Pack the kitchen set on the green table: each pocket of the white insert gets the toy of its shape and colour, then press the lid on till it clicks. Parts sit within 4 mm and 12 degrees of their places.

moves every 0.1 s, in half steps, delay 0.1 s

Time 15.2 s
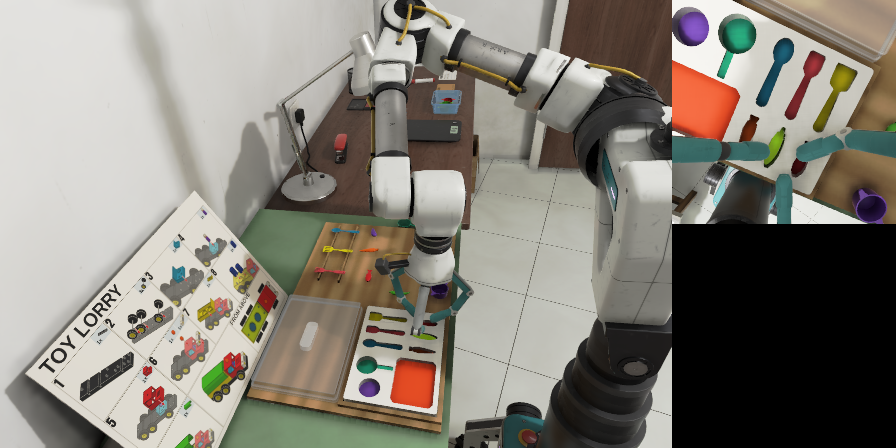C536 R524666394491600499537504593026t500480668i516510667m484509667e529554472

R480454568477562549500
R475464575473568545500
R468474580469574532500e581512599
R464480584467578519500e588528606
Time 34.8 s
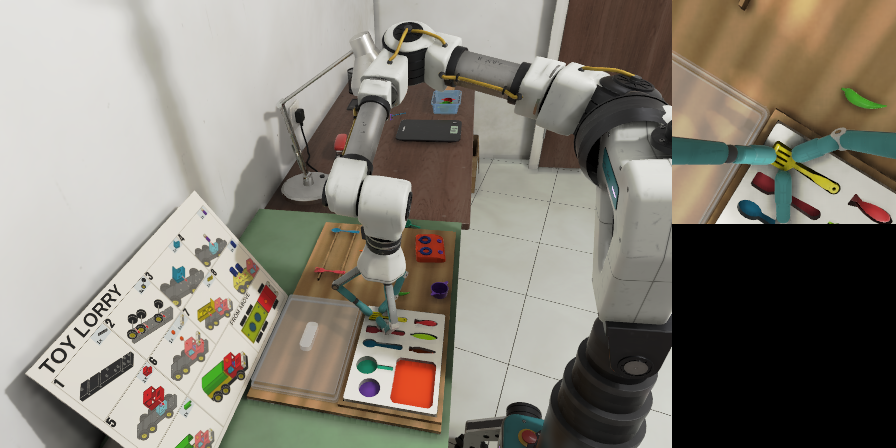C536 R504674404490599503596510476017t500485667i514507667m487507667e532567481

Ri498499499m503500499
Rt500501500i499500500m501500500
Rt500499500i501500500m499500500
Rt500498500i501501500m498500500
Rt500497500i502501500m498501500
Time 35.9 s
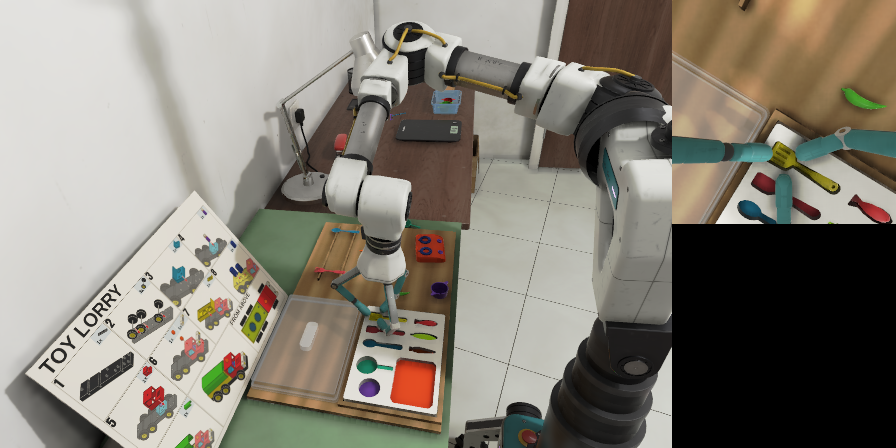C536 R504674405490599503596510476025t500481668i516509667m484509668e532567481

R502466498500500502500
R501448506500500516500
R495438518497500532500
R487438534497500552500
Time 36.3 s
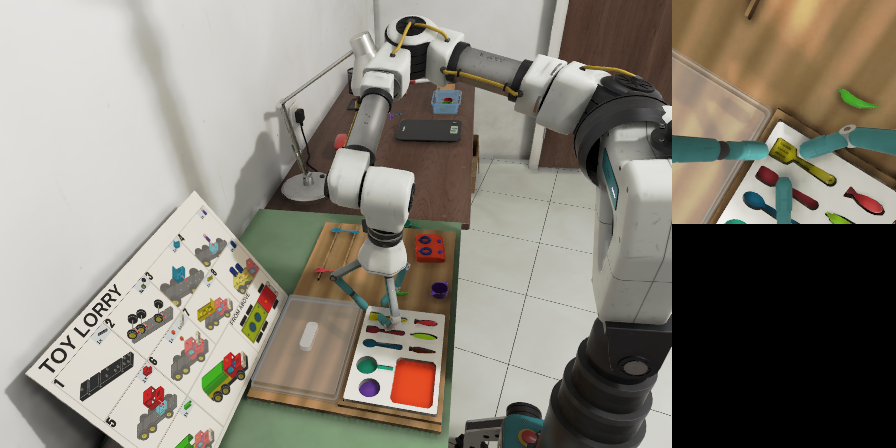C536 R504669405486599502596514476032t500477668i520511668m481511668e533565482

R476442553495500566500
R461452573494500570500
R447460589495500562500e594496588
R431472603497500532500e595498580
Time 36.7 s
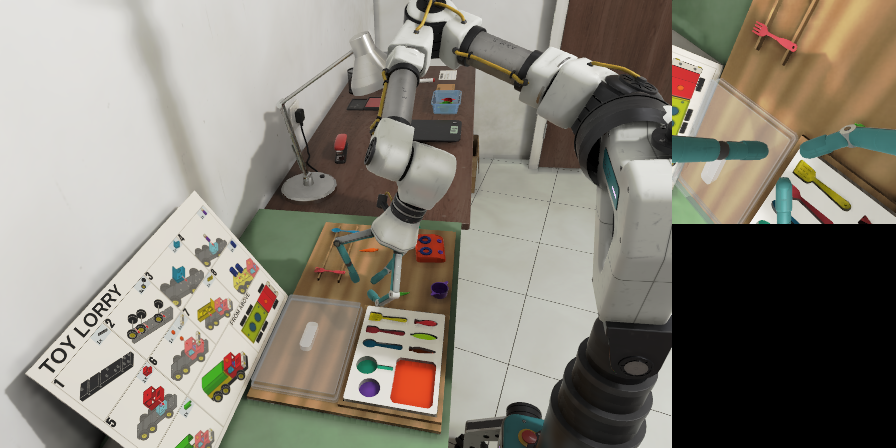C536 R497660414454589500586545475033t500477668i520511668m481511668e543558492

R418480609500500498500e582492560
R414490603501502464500
R418498589502502442500
R429504571500502433500
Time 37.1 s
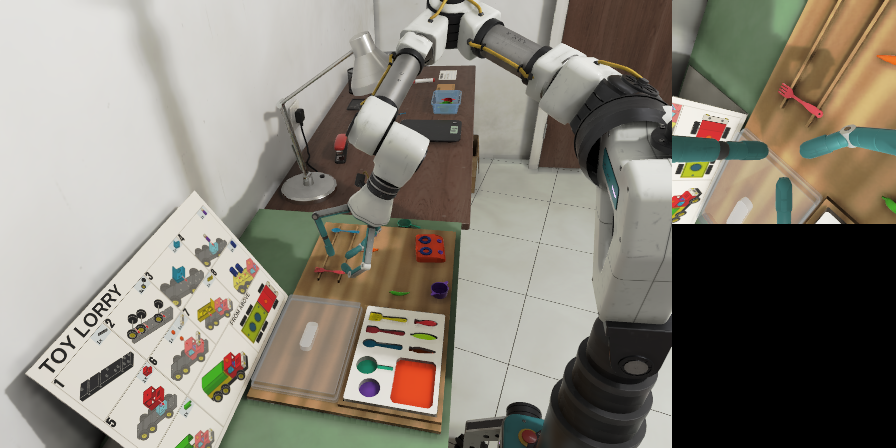C536 R484657432455589500586543474033t500477668i520511668m481511668e556557502

R440510552499500435500
R454514538498498443500
R468520528499498453500
R479522517498500469500
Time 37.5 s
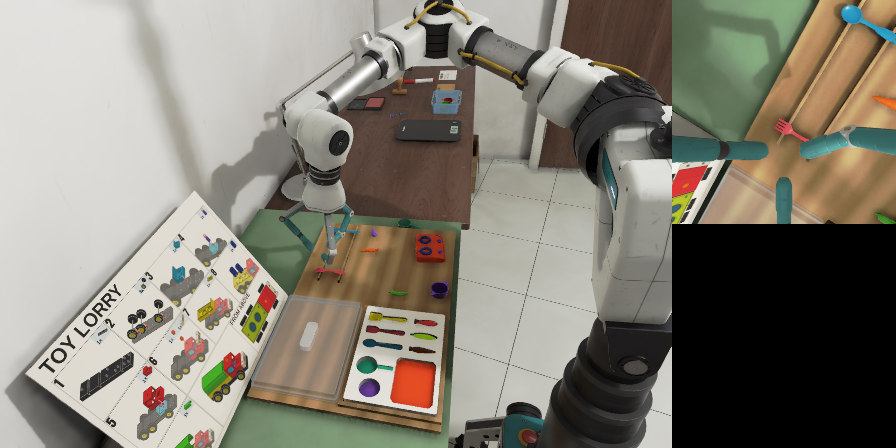C536 R477660441489599500596511474033t500477668i520511668m481511668e549560498

R489522508501500482500
R497516504
hold
R502502498
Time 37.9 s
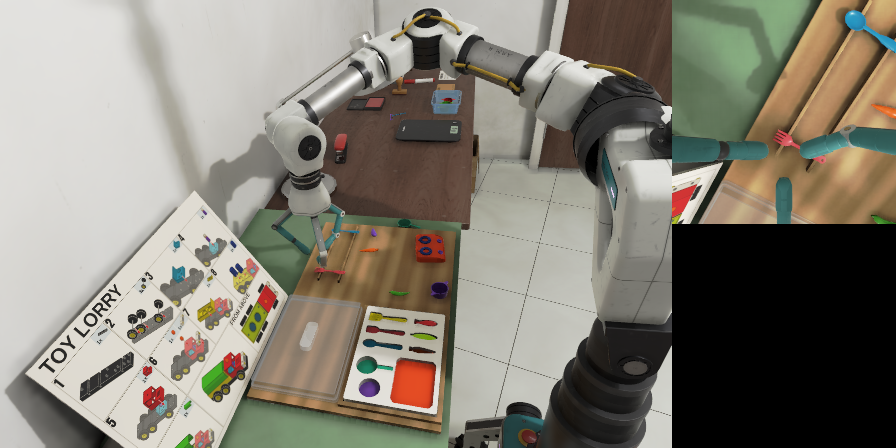C536 R476664443500600500597500474033t500477668i520511668m481511668e543564495

hold
hold
R500508498
R500520498
R502536498
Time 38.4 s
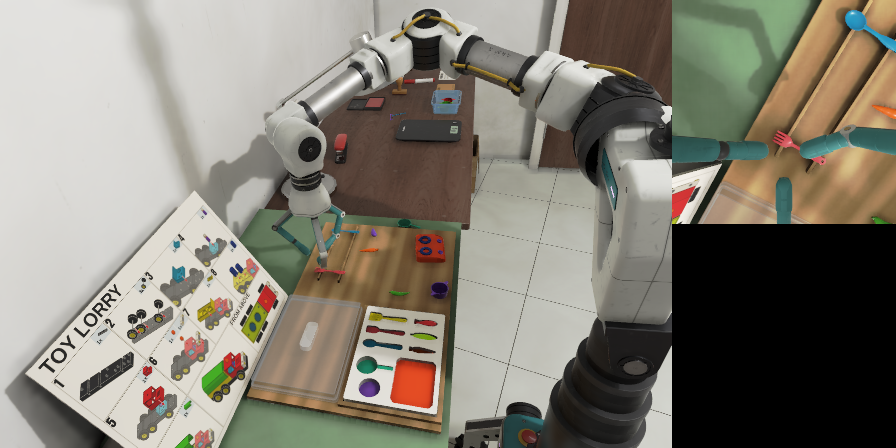C536 R476664443500600500597500474033t500477668i520511668m481511668e543565494

R502542498498498500500
R502544498
R502540498
R500532498
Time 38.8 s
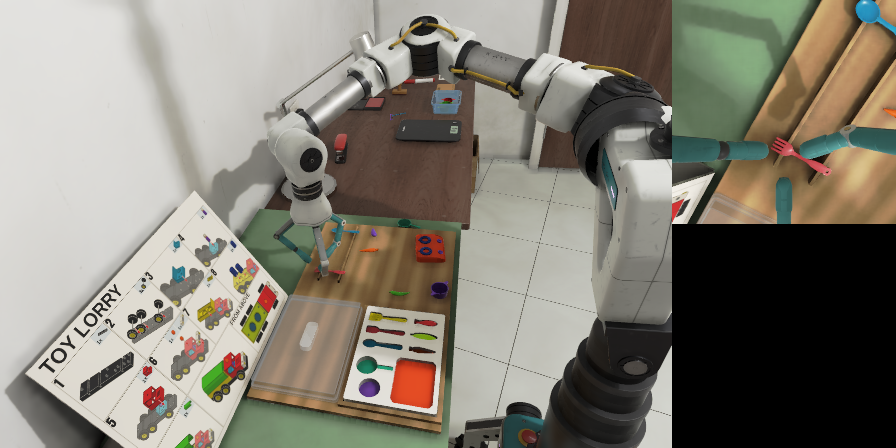C536 R476671443500600500597499475033t500477668i520511668m481511668e542568495

R500522498
hold
R502504498
hold
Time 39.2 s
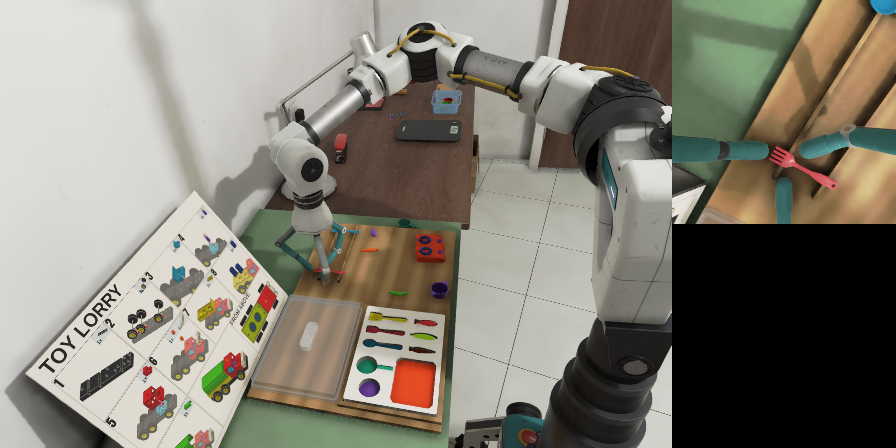C536 R476676443500600499597499475033t500477668i520511668m481511668e542571494

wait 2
Rt500503500i497499500m503498500
Rt500505500i495498500m505497500
Rt500505500i496498500
Rt500505500i496497500m505497500
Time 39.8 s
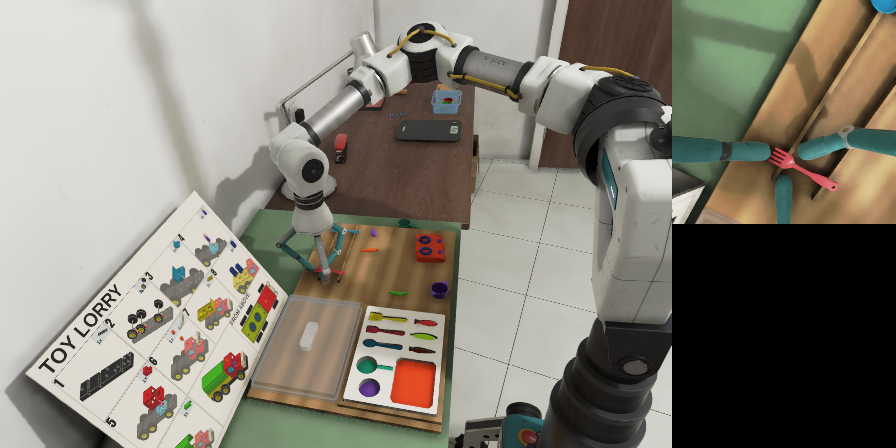C536 R476676443500600499597499475026t500481668i517510668m483509668e542571494

Rt500505500i496497500m505497500
Rt500505500i496497500m505497500
Rt500505500i496498500m505497500
Rt500501499i498500499m502499498
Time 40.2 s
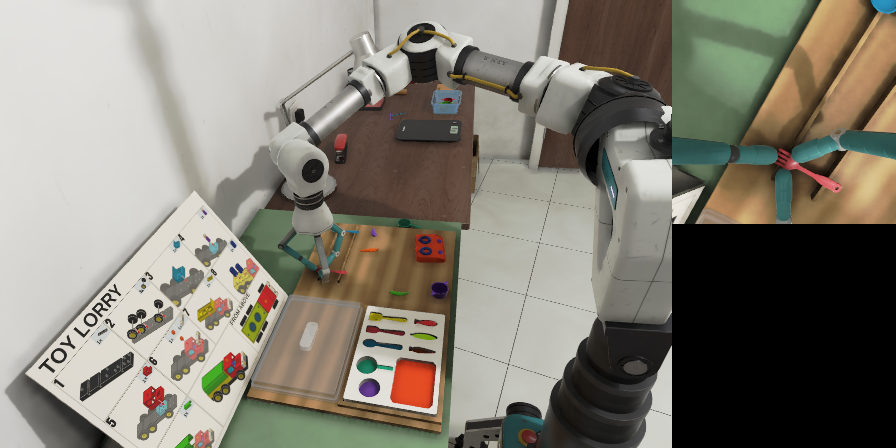C536 R476676443500600499597499475015t500487668i513507668m488506668e542571494

Rt500501498i496498497m504498497
Rt500501498
Ri496499498m504499498
hold
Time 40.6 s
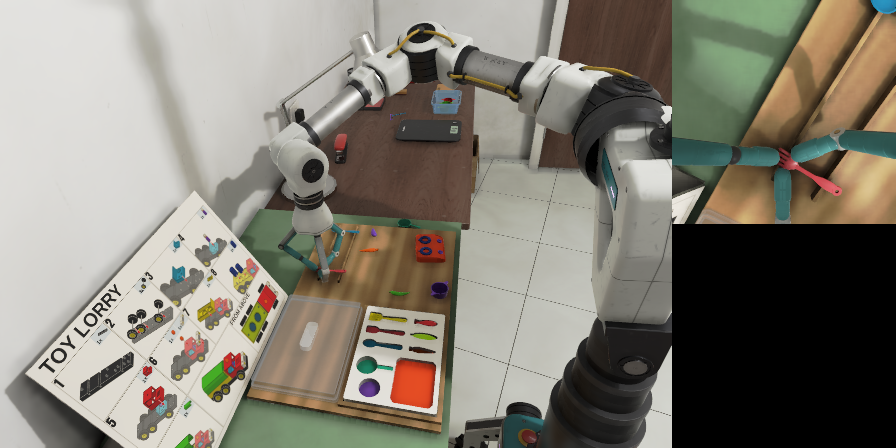C536 R476676443500600499597499475013t500488667i513506668m488505668e542571494

Rt500501500
hold
hold
R501486496e500490498
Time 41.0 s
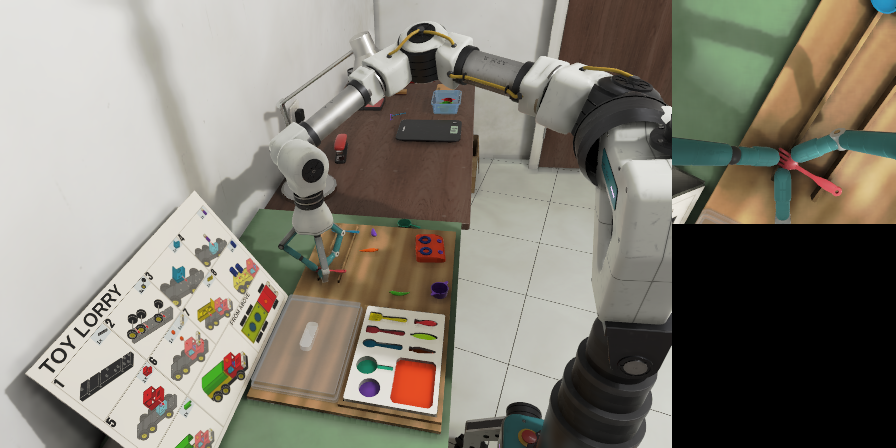C536 R476676443500600499597499475013t500488667i513506668m488505668e542571494

R503472496502500502500
R508454489500500512500
R517446480501500524500
R529446464500500544500
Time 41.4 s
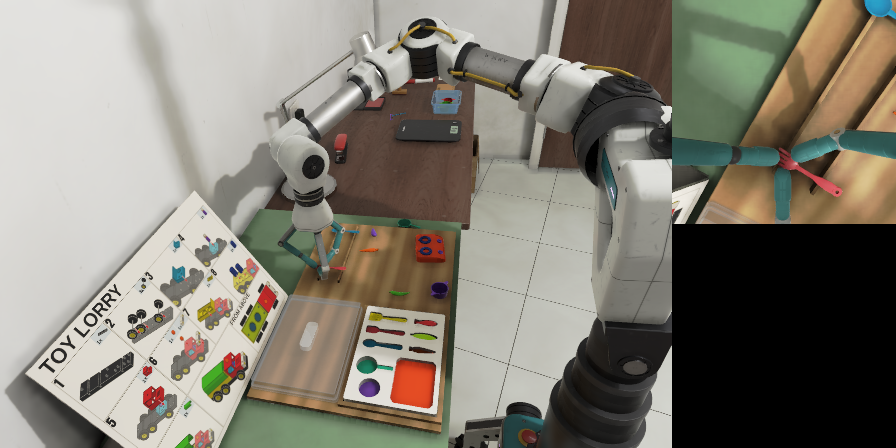C536 R476673443499600500597501475013t500488667i513506668m488505668e542568495

R544452446500500559500
R558462421498500568500
R569470401496498570500
R574478381494498554500
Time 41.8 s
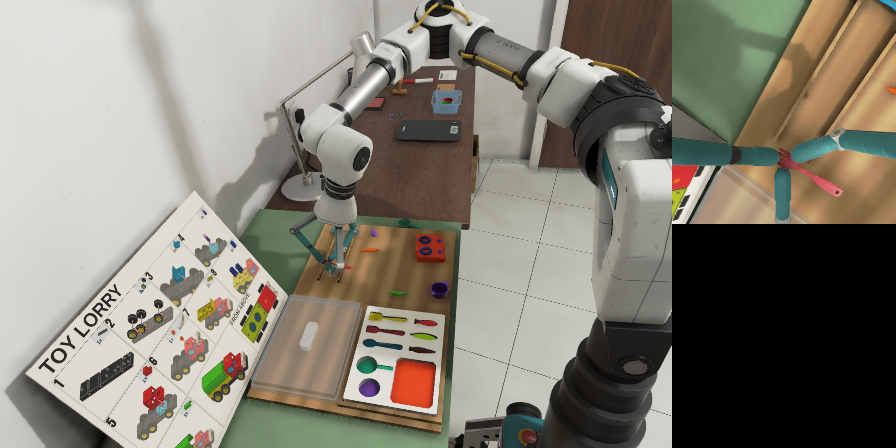C536 R480665436471596500592528475013t500488667i513506668m488505668e551560500

R573484369
R566490368498500498500e421484420
R558500375505500468500
R548506390507500451500
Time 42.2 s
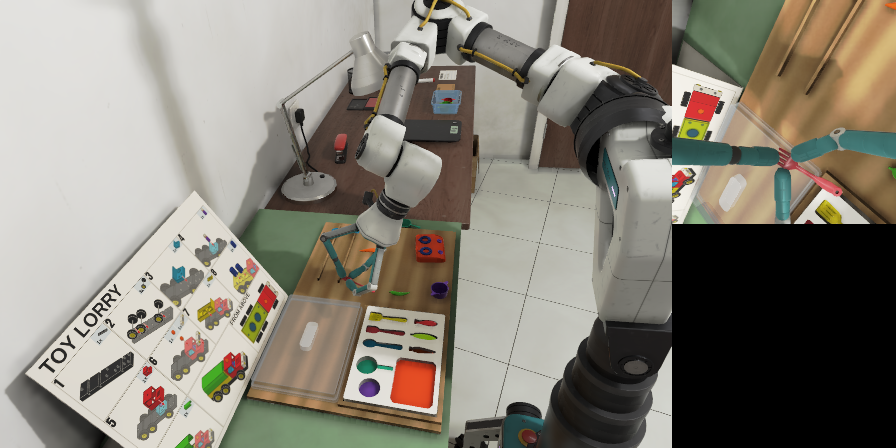C536 R490662417451587498584547475013t500488667i513507668m488505668e545557494

R540512405508500445500
R531516424505500450500t500502499
R523520441504500458500
R516524462502500472500
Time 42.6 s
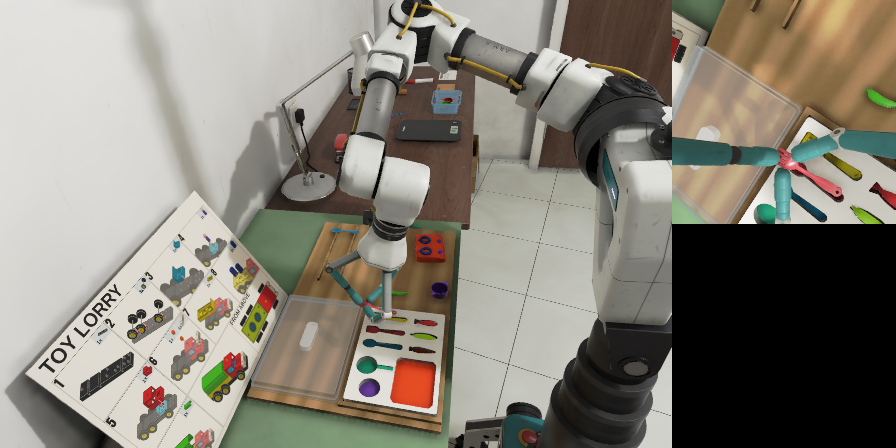C536 R498664401476597502594524476013t500489667i513507668m488505668e533556478

R509524479
R503516490
R503508494500500498500
hold
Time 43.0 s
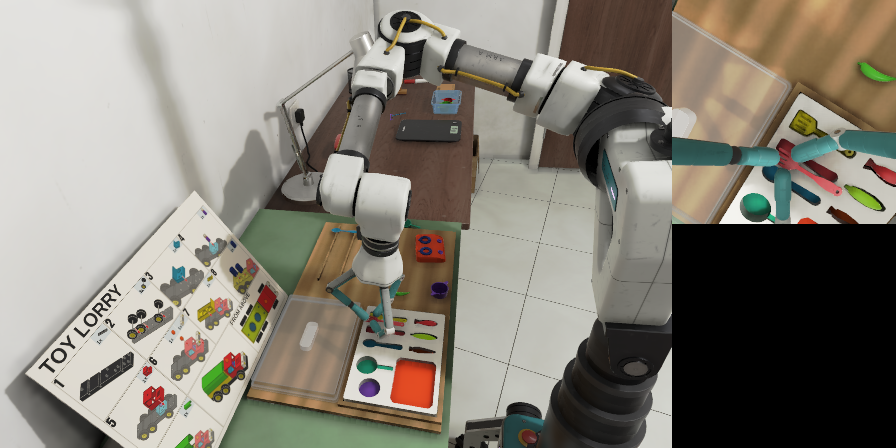C536 R501668397488599503596513476013t500489667i513507668m488505668e528561474

hold
hold
R502510498
R502522498
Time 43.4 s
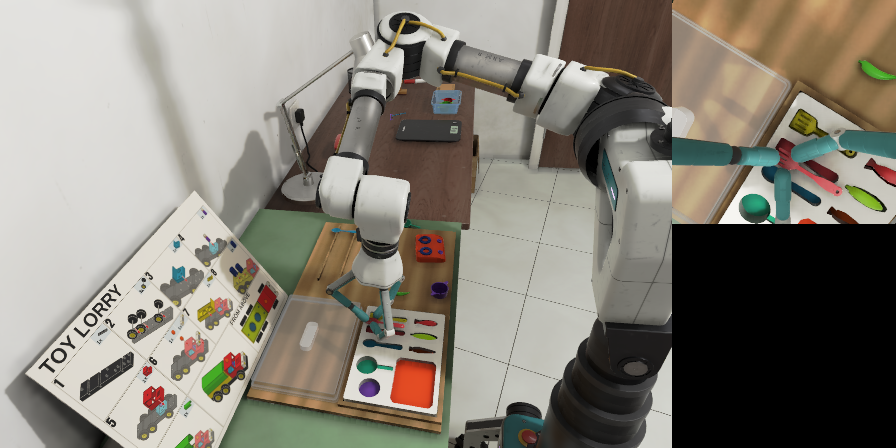C536 R501669396488599503596512476013t500489667i513507668m488505668e528561473

R502530498
R500528500
hold
hold
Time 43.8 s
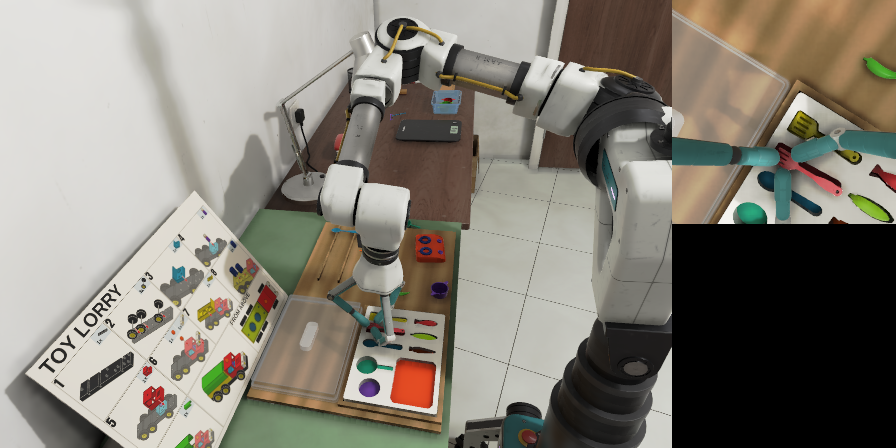C536 R501673397488599503596512476013t500489667i513507668m488505668e527563473

hold
hold
R501500496500500502500
hold
hold
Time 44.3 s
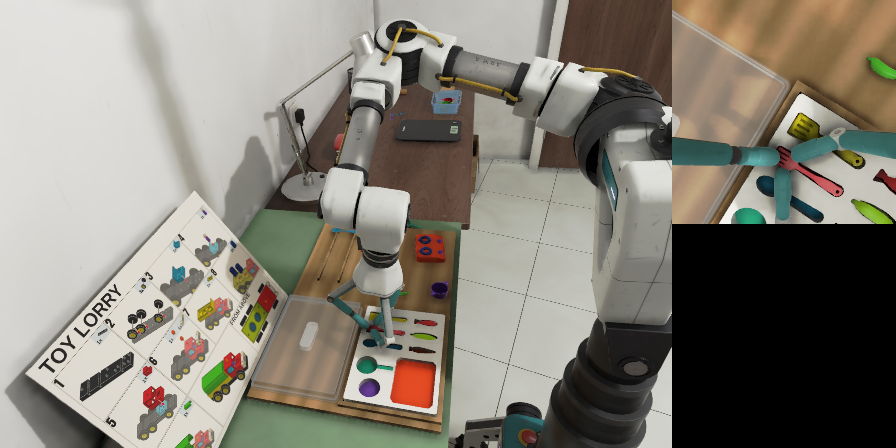C536 R501674397488599503596513476013t500489667i513507668m488505668e527564473

hold
Rt500501499i497499499m503499498
Rt500501500i499500500m501500500
Rt500499500i501500500m499500500
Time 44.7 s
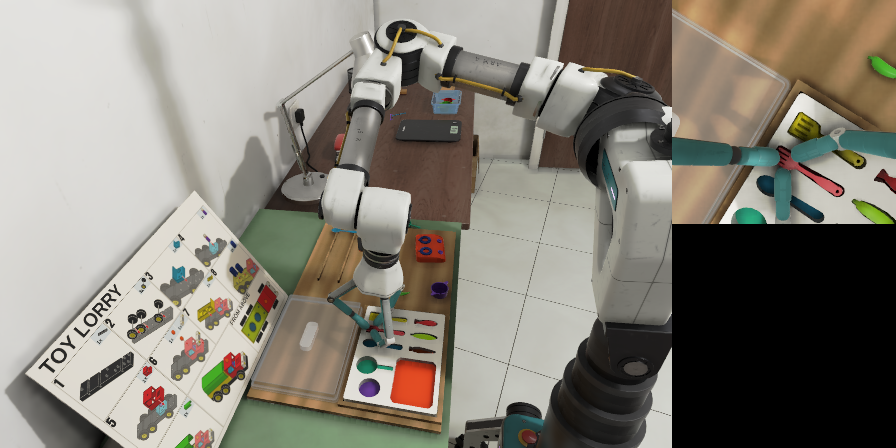C536 R501674397487599503596513476013t500489667i513507668m489505668e527564473

Rt500498500i501501500m499501500
Rt500497500i502501500m498501500
Rt500495501i502502500m497503500
hold
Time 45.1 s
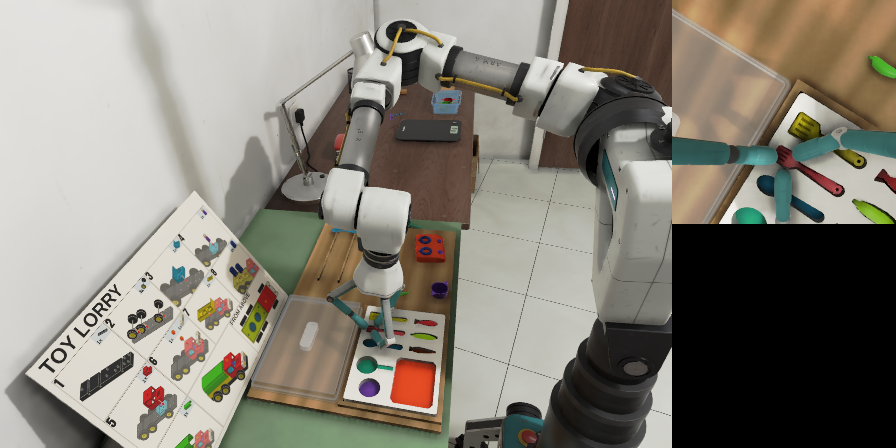C536 R501674396487599503596513476017t500486667i515507668m487506668e527564473

Rt500498500
hold
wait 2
R503482496t500494500i505503500m495503500
R504464501502500502500
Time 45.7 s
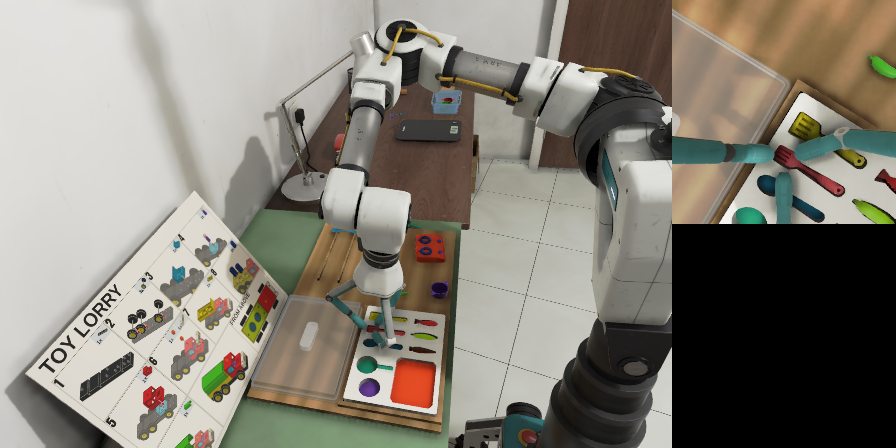C536 R501674397487599503596513476022t500483667i516509668m485509668e527564473

R503444521502500514500i503502499e529450524
R501432549502500529500
R498434585504500545500
R494444614504500557500
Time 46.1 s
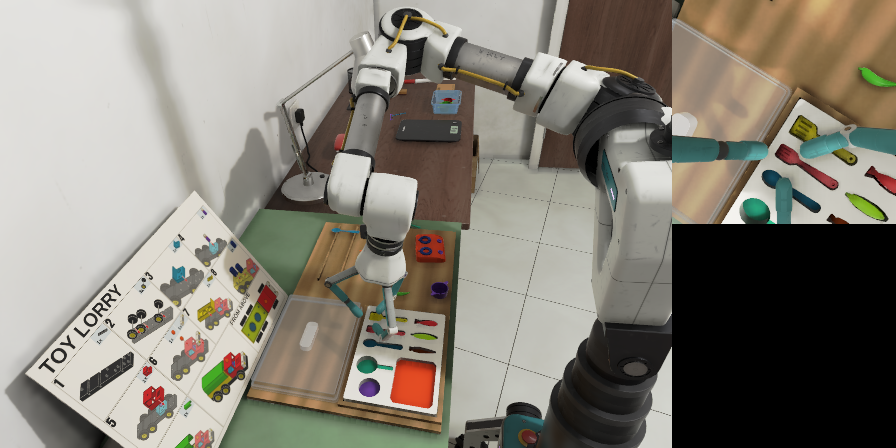C536 R500667399481598504595519476033t500477667i520511667m480511668e530558475

R488456636503500561500
R485466647504500557500e622488619
R480474653504500543500e636506621
R475482656504500527500e649508614
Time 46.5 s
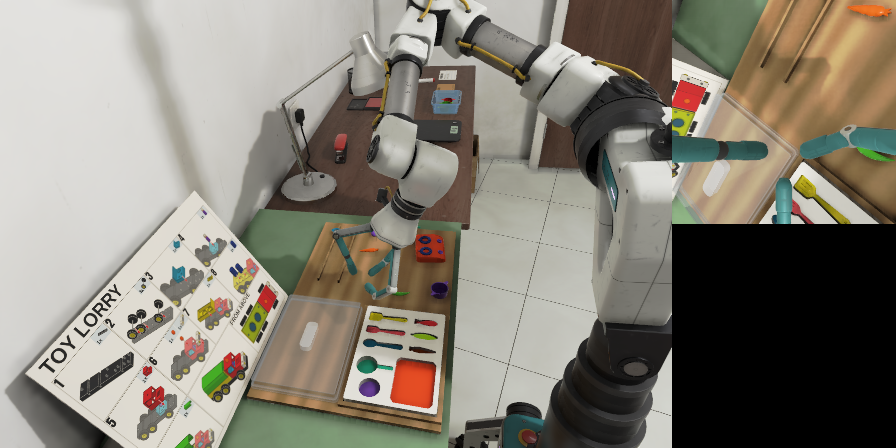C536 R496659420452587505585548477033t500477667i520511667m480511668e547551492

R469486657502502502500e656530609
R467492659499502480500e648562598
R464496654496502457500e605560568
R460500650494502441500
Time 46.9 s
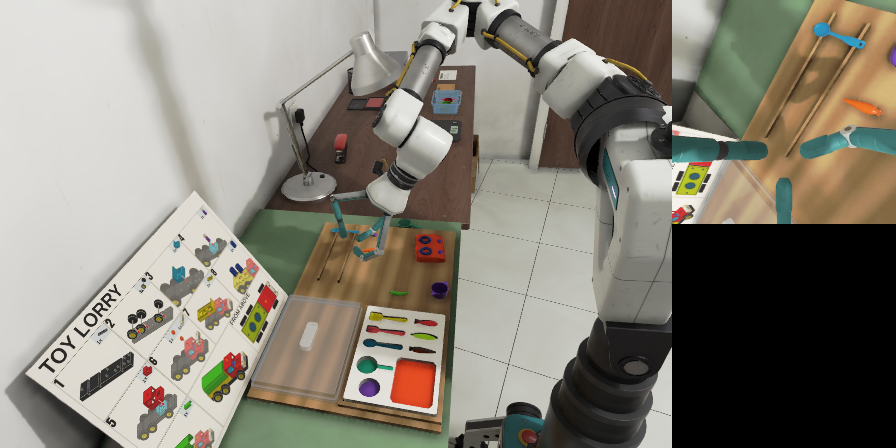C536 R491656446446584506581554477033t500477667i520511667m480511668e570555510

R460504634493500434500
R461508614491500434500
R471514591492498442500
R476518571492500454500
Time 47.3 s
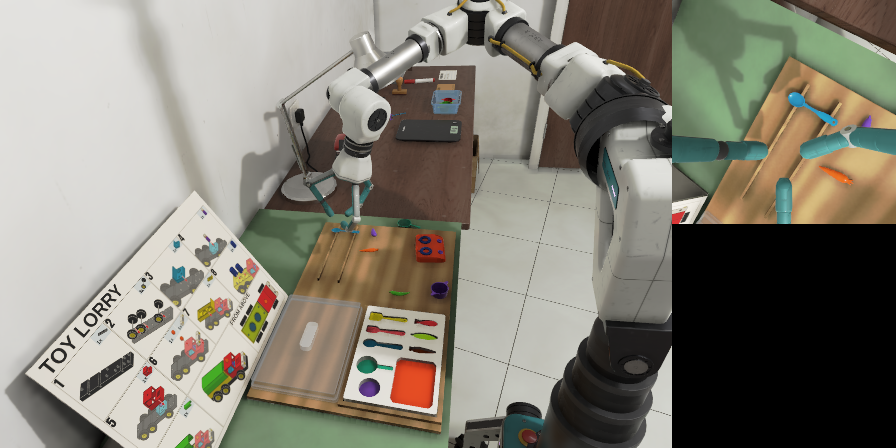C536 R487658469477597504594523474033t500477667i520511667m480511668e574561513

R485522546496500469500
R492524527498500484500
hold
hold
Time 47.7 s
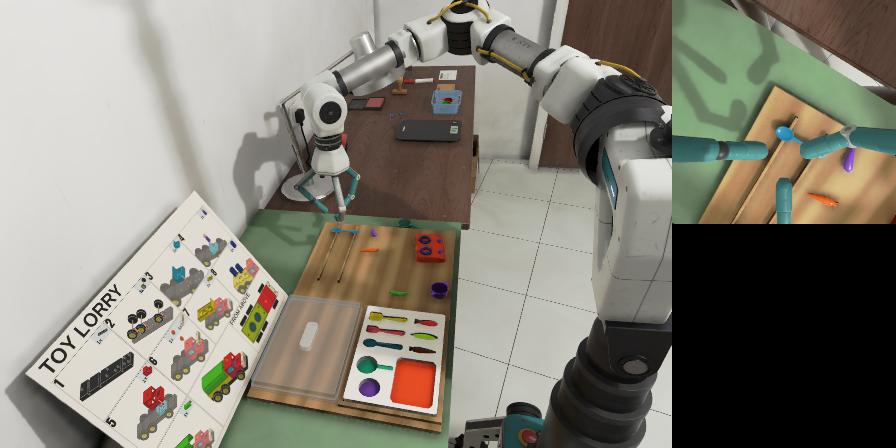C536 R485662479499600500597501474033t500477667i520511667m480511668e566564510

hold
hold
R502512498
R502524498
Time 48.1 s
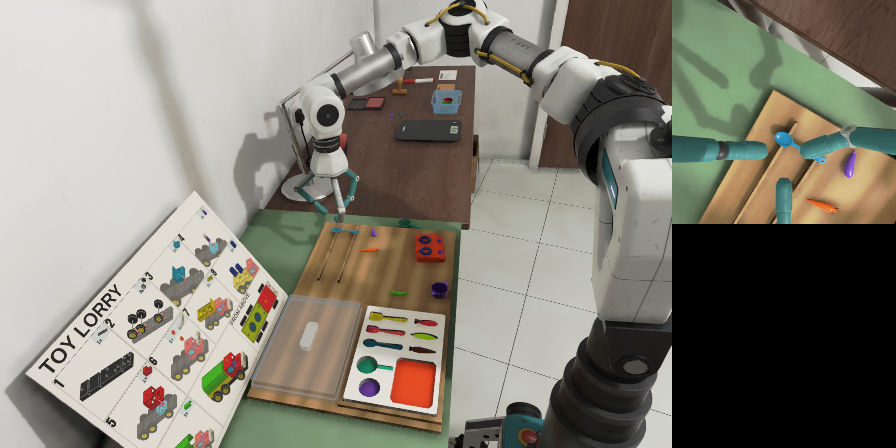C536 R485664479499600501597501474033t500477667i520511667m480511668e565564510

R504538499500500498500
R504546499
R502546498e495540505
R502542498
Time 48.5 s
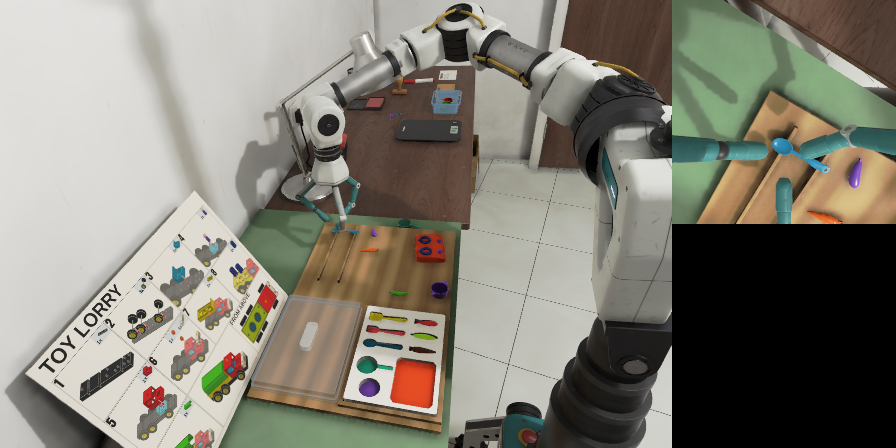C536 R486670479500600500597500474033t500477667i520511667m480511668e564567510

R502534498
R500522498
R501512496
hold
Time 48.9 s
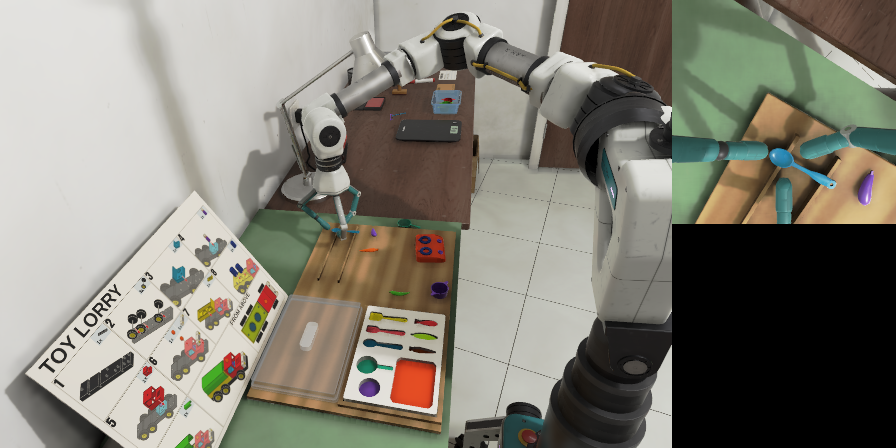C536 R486675479500600501597500474033t500477667i520511667m480511668e563571511

hold
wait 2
R502496498500498502500
R502496498498498502500
hold
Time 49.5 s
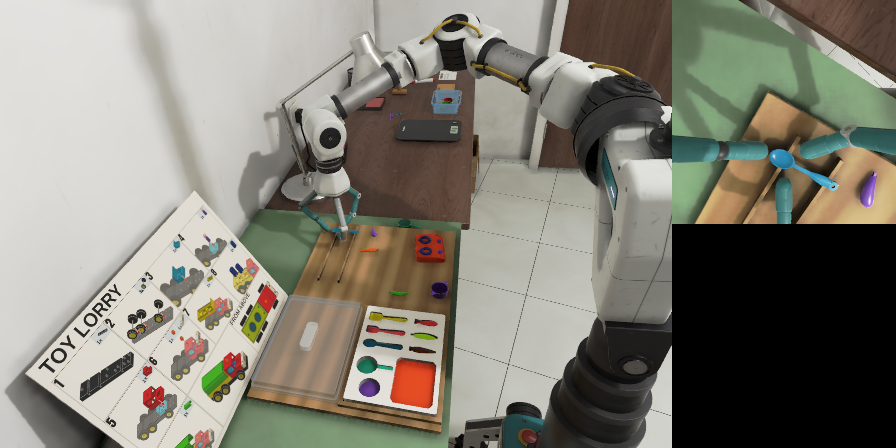C536 R486676479500600501597500474033t500477667i520511667m480511668e563572511

hold
hold
Rt500502500i498499500m503498499
Rt500505500i496498500m505497499
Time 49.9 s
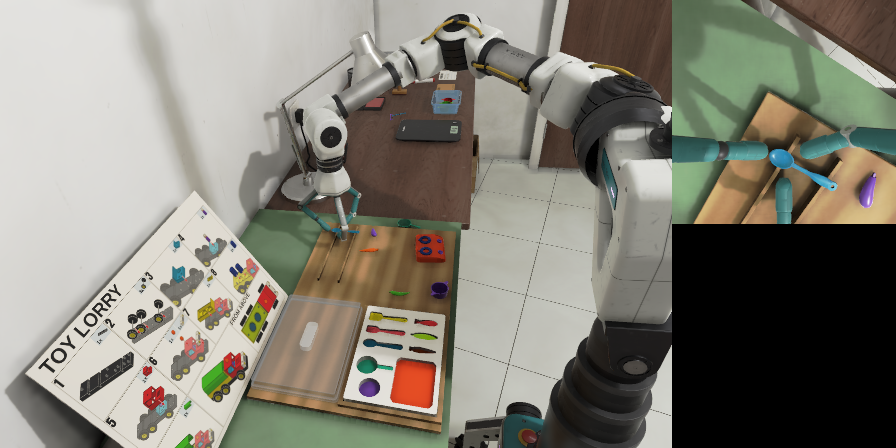C536 R486676479500600499597500475033t500477667i520511667m480511668e564572511

hold
Rt500505500i496498500m504498500
Rt500505500i496498500m504498500
Rt500504500i496498500m504498500
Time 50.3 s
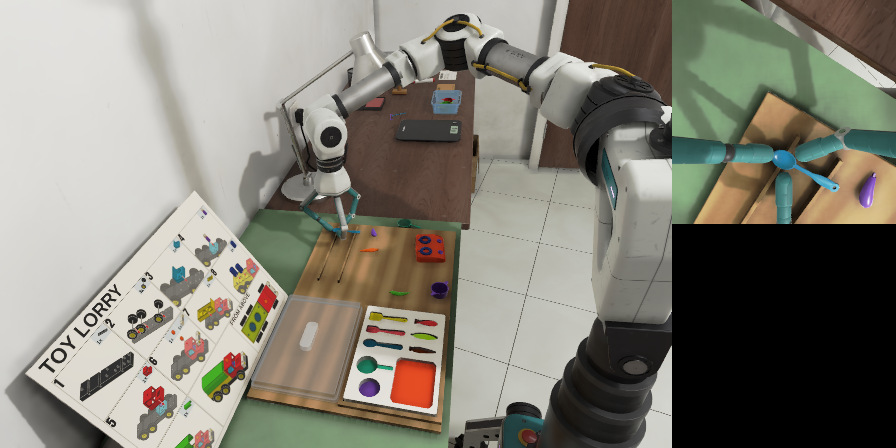C536 R486676479500600499597500475020t500484667i515509667m486508667e564572511

Rt500504500i496498500m504498500
Rt500504500i500500501m500500501
Rt500500499i499500500m501500500
Rt500501499i496498498m504498498
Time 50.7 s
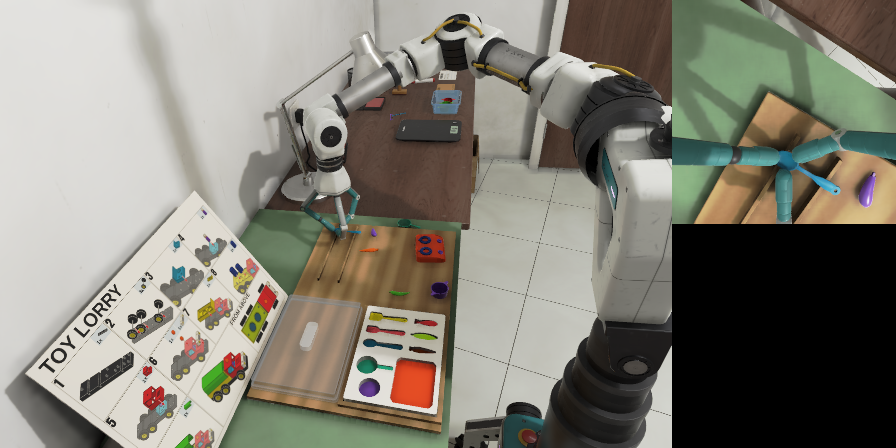C536 R486676479500600499597500475014t500489667i513508668m488507668e564572511

hold
hold
R500486498i497498498
R503472494
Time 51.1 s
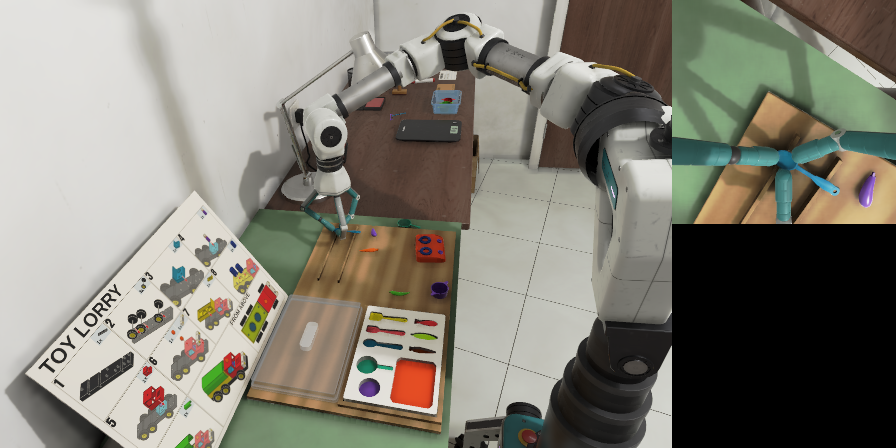C536 R486676479500600499597500475014t500488667i513507667m488506668e564572511

R505452479501500510500t500502499m503499498
R512442459503498523500
R520444428504498541500
R528452401506498555500
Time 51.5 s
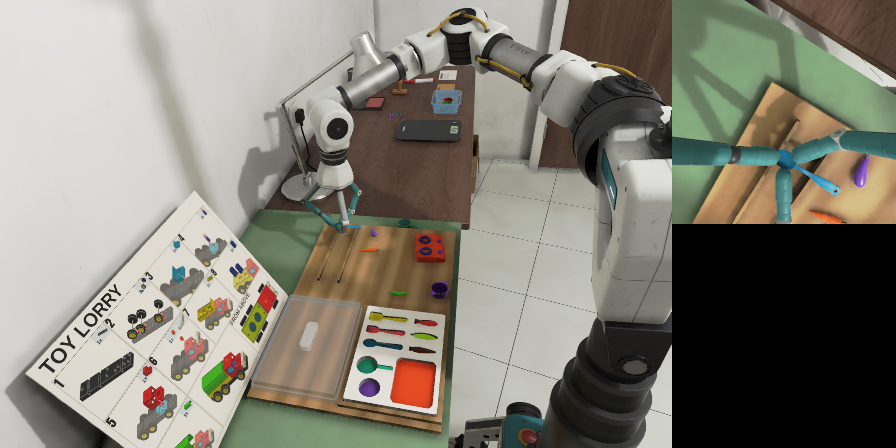C536 R486669476493600500597507475014t500488667i513507667m489506667e567570512

R534464376507500566500
R537474358504498569500e529486508
R536482346503498563500e481490489
R534486337500496553500e436496470
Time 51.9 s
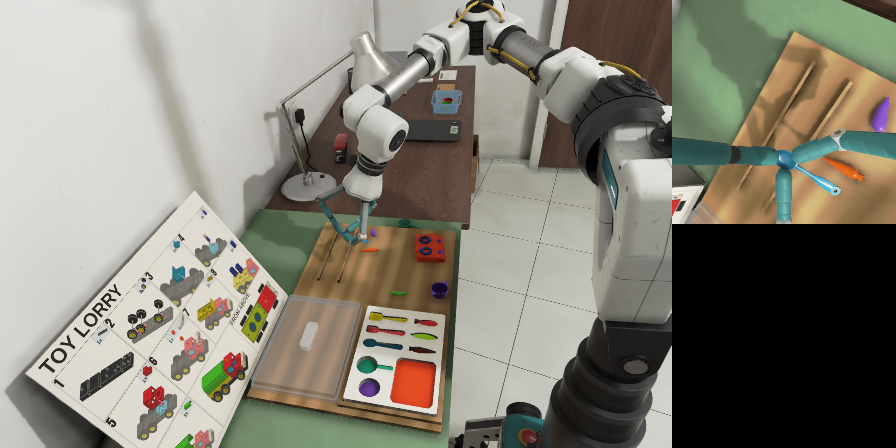C536 R489663458459591504588541477014t500488667i513507667m489506667e575566515

R530488335501498535500e390498448
R526490336500498516500e366496422
R521494337499500492500e356490404
R517496339498500471500e362484391
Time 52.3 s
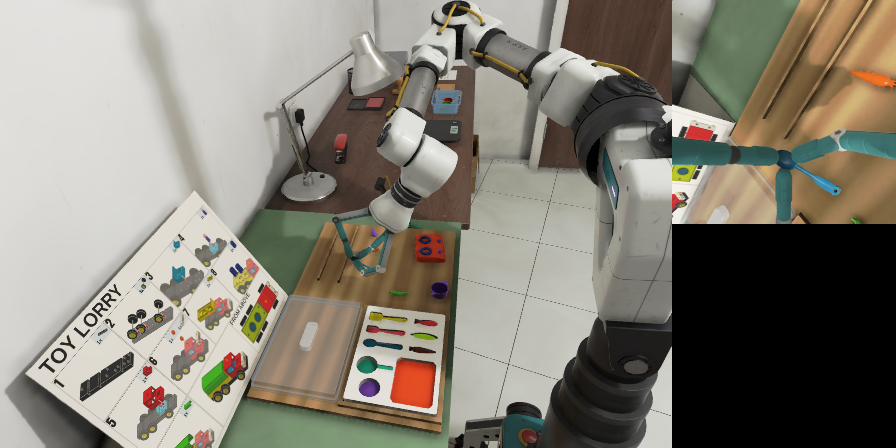C536 R492661432443582504580557479014t500488667i513507667m489506667e560565507

R514500344499498453500e375490383
R512504350498498441500e389504385
R510508364497498439500t500503498i498498499m502498499e408520396
R510512378496500443500e422536408
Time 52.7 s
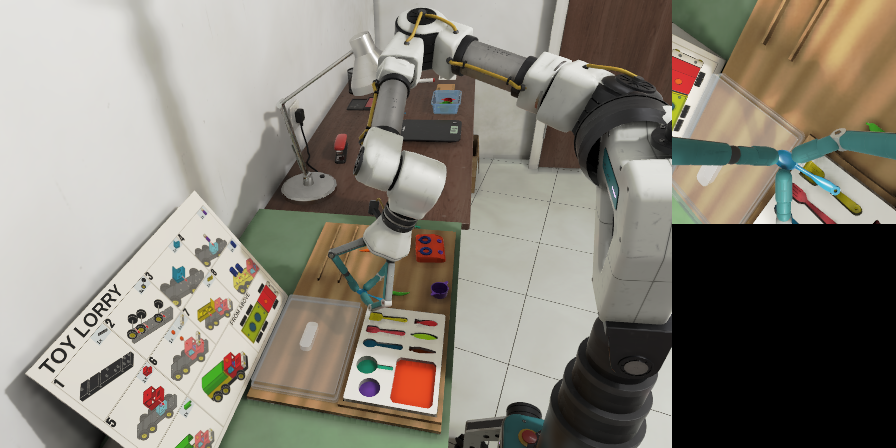C536 R496663407465594504591535479014t500488667i513507667m489506667e538563488

R508516400495500451500e440542425
R508520418496500461500e453542437
R506522446497498475500
R503522468498498486500
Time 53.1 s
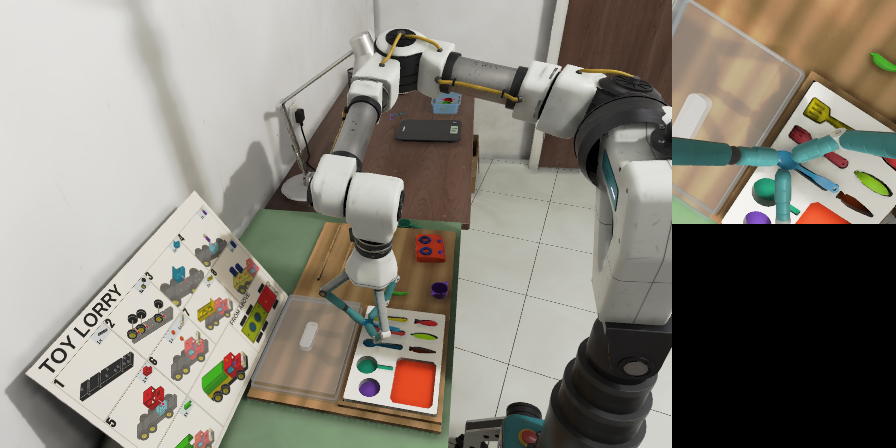C536 R499666392491600502597509478014t500488666i513507667m488506668e526568474

R502516484
hold
hold
hold
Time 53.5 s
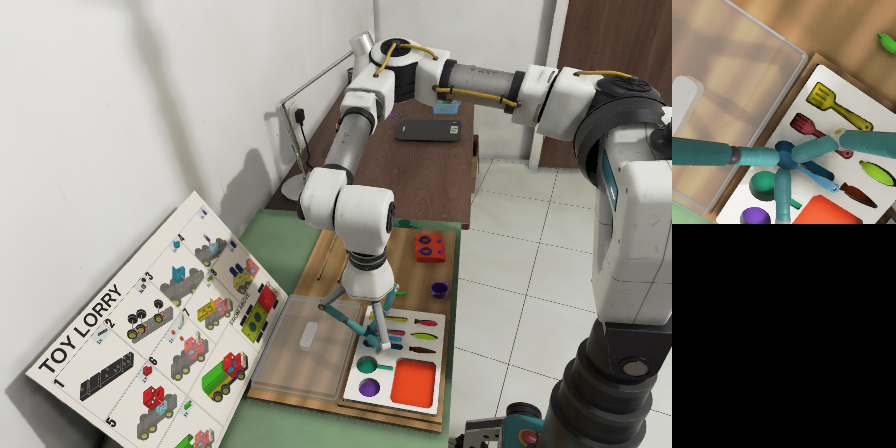C536 R499669389495600502598505479014t500488666i513507667m488506668e524571470

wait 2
R500512498500502500500
R500522498
R500530498
R500526498
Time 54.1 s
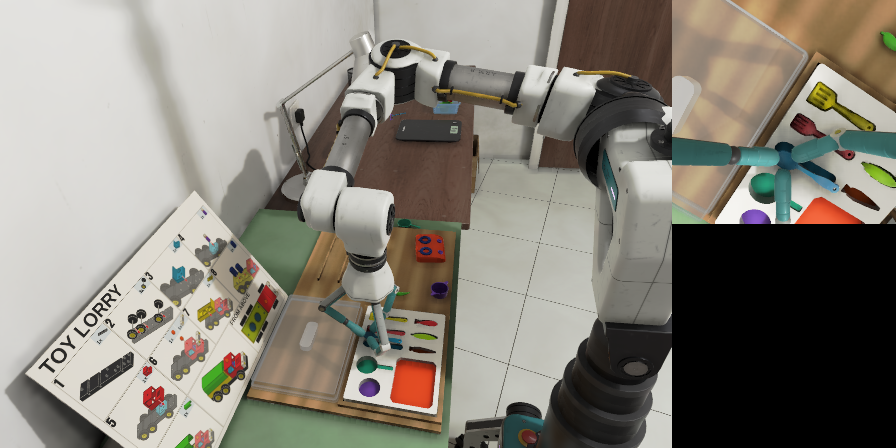C536 R499670389495600501598505478014t500488666i513507667m488506668e524572470

R502518498
hold
hold
hold
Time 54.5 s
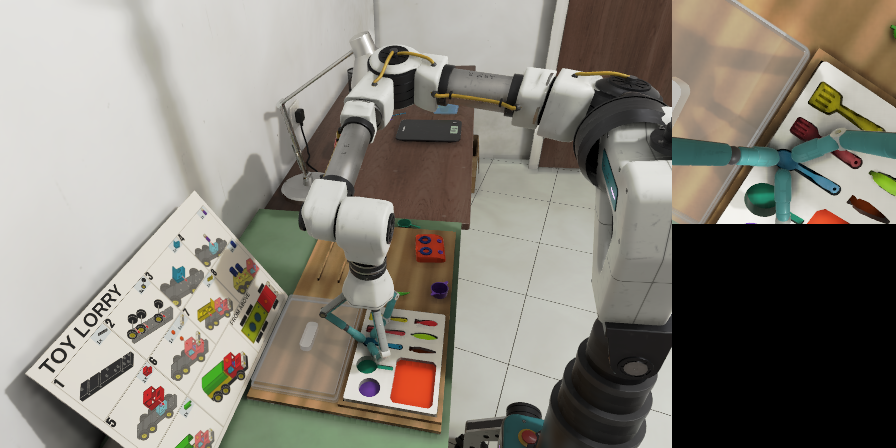C536 R499674389496600501597505478014t500488666i513507667m488506668e523574470

Ri497499499m503500499
hold
R501498496
hold
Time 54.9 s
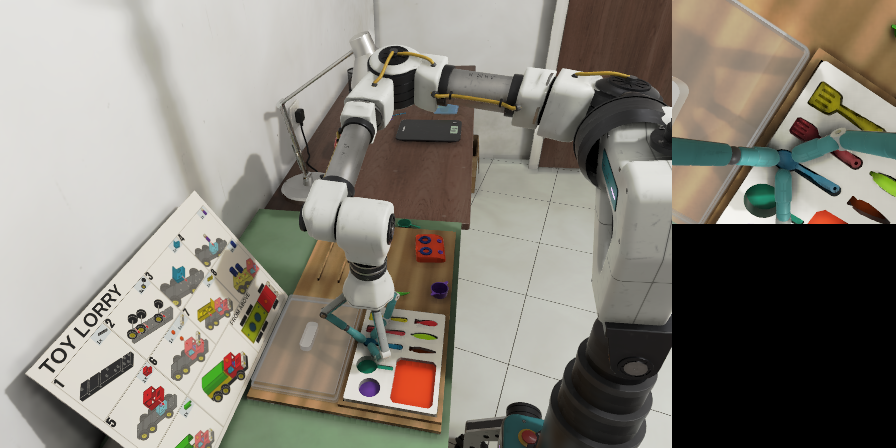C536 R499674389495600501597505478014t500489666i513507668m488506668e523574470

R499498496
hold
hold
hold
